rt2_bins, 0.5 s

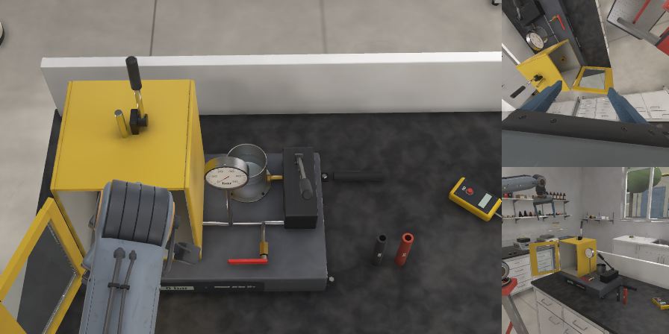R 288 329 1503, 2 41 -91, -96 -25 -14, 114. Camera 104 -165 2469, 37 39 -84, 70 -71 -2

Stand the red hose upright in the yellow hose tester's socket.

0 196 104 63 95 72 156 46
